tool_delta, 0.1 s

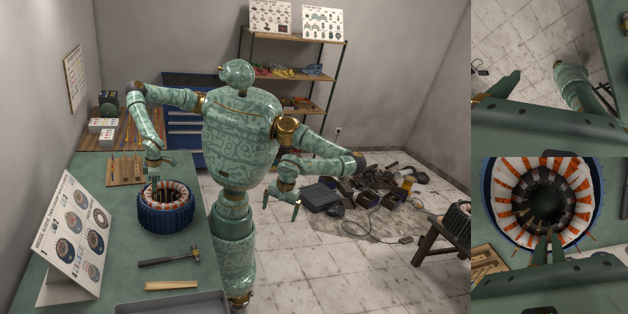R -267 797 1072, 0 100 -1, 24 -1 -97, 10. L 251 732 900, 0 100 1, -87 -1 49, 110. Base. Camera 1772, 6 49 87, 99 -11 0

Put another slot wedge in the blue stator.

R500500507500500500490 L500500500 B500500500
